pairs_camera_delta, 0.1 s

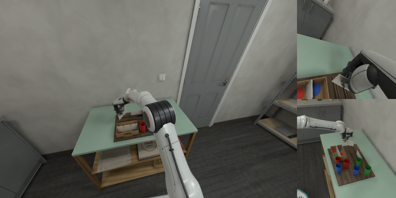R -265 130 925, -5 77 63, -86 -35 36, 0, tips 21 56 176, 34 74 178, 9 76 177, -14 60 80, -31 59 72. Camera 770, 0 -84 -54

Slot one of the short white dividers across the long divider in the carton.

position x=+11 y=+15 z=-22 rotation rx=-0.5 ry=-7.7 rz=-5.5 grip=+1 thumb thumb_x=+2 thumb_y=+17 thumb_z=-6 index index_x=-3 index_y=-9 index_z=-4 middle middle_x=+0 middle_y=-7 middle_z=-3 ring ring_x=+0 ring_y=+0 ring_z=+0 little little_x=+1 little_y=+0 little_z=+0
